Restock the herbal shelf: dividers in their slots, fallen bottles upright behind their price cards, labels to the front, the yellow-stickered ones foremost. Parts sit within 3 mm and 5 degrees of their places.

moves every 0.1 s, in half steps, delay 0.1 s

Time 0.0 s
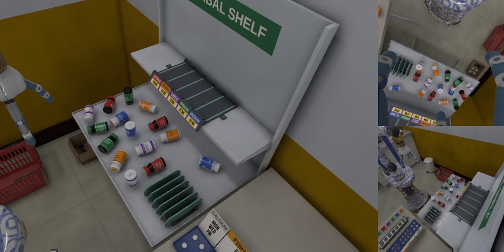C549 R404628360500600499445501584142t500418647i571541647m429541647e356575295

hold
R500494500
R500480500e500482500
R500466500e500464500
R500462500e500458500
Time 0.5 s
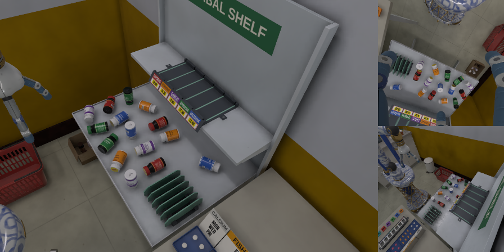C549 R404625360500600499445501584142t500418647i571541647m429541647e356574295

R500466500e500462500
R500480500e500478500
hold
hold
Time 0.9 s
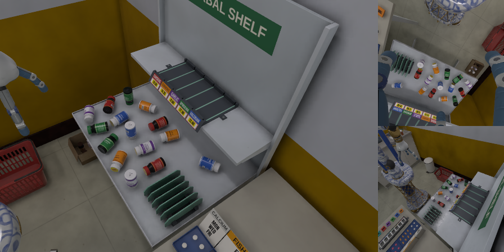C549 R404619360500600499445501584142t500418647i571541647m429541647e356566295

hold
B504502500
B510506501
B516510502
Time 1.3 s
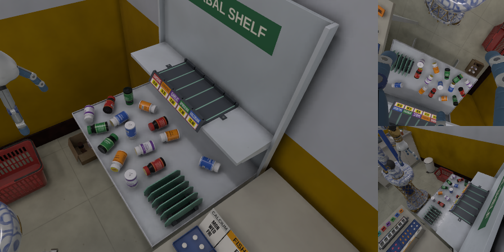C549 R404619361500600500445501584142t500418647i571541647m429541647e357566296

B522513502
R500500500 B528516503
B533520503
B537522503
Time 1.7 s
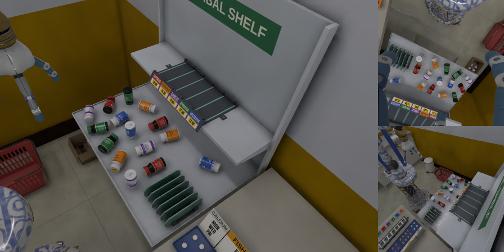C549 R409619373500600499444501583142t500418647i571541647m429541647e361566305

B540524504
B542526504
B544527504
B546527505
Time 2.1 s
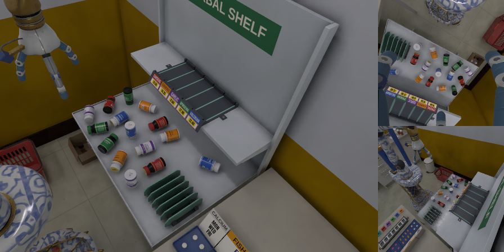C549 R417619393500600499443501582142t500418647i571541647m429541647e370566324

B546528505
B545527504
B542525504
B540524504
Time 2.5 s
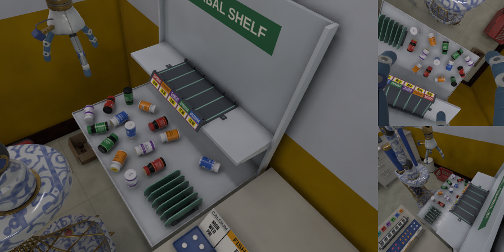C549 R426619415500600499442501582142t500418647i571541647m429541647e380566346

B536522503
B533519503
B528516503
B522513502
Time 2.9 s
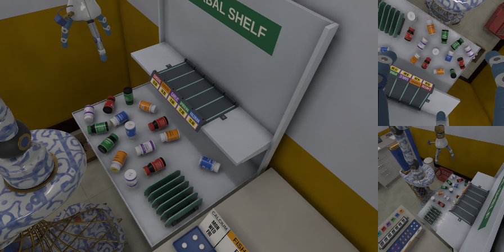C549 R433619433500600499441501581142t500418647i571541647m429541647e387566364

B516510501
B510506501
hold
hold
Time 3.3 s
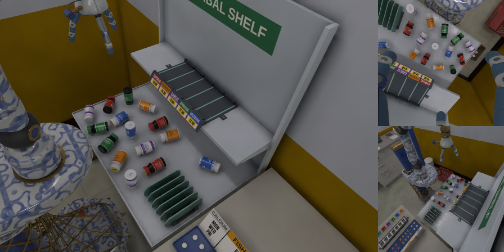C549 R435619440500600499441501581142t500418647i571541647m429541647e391566372

hold
R500500500
hold
hold
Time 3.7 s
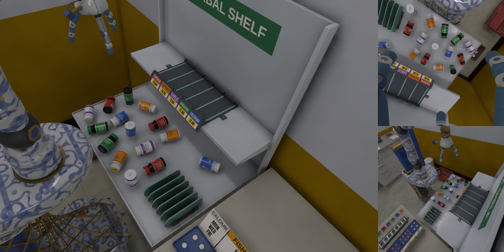C549 R435619439500600499441501581142t500418647i571541647m429541647e391566372

hold
R504506495497500497500t500505500i495497500m505497500
R509514489492500494500t500511500i491495500m509495500
R516526480491500492500t500511500i490494500m510494500
R525538469489500491500t500509499i491495499m509495499
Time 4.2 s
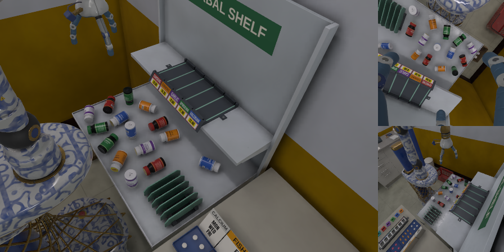C549 R436621438502600497441504581135t500424647i565538647m435538647e391566372

R533546460490500490500t500507500i491495500m509495500
R537554455490502490500t500505500i490494500m510494500
R540562448489502488500t500506500i490494500m510494500
R546566444490500490500t500507500i490494500m510494500
